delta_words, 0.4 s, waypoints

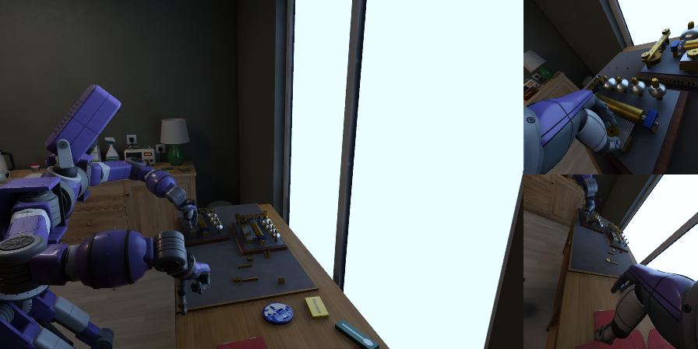R -180 543 739, 0 100 0, 31 0 95, 47, tips 15 4 124, 15 89 126, 7 43 74, -10 40 66. L -338 663 1473, 4 100 1, -19 1 -98, 18, tips 16 -30 124, 23 -63 124, 6 -63 125, -10 -40 62. Base. Camera 748, 0 27 96, 100 0 0

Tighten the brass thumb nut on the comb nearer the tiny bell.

R right 0 close 1t500501500i500500500m500500500r500500500 L left 1 tipaway 1 cw 48 close 15t500487496i499505499m500506498r500499496 B500500500
